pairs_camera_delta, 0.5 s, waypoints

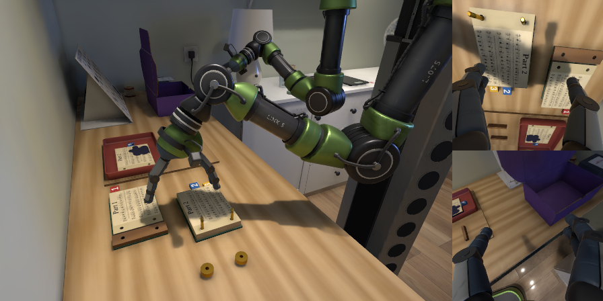R -50 -282 1062, -82 47 34, 10 -48 87, 120, tips 0 -69 146, 12 68 147, -12 68 147. L -94 84 584, -2 88 48, -91 18 -37, 126, tips 0 75 145, 12 -74 147, -12 -74 147. Base. Camera 423, 2 -88 -47

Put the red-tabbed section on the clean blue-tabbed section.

R: position x=+0 y=+0 z=+0 rotation rx=-0.1 ry=+0.1 rz=-0.1 grip=+1 thumb thumb_x=+0 thumb_y=+0 thumb_z=+0 index index_x=+0 index_y=+0 index_z=+0 middle middle_x=+0 middle_y=+0 middle_z=+0 | L: position x=-111 y=+16 z=+13 rotation rx=-0.2 ry=+0.1 rz=-0.1 thumb thumb_x=+0 thumb_y=+0 thumb_z=+0 index index_x=+0 index_y=+0 index_z=+0 middle middle_x=+0 middle_y=+1 middle_z=+0 | base forward=+0 left=+0 turn_left=+0.0
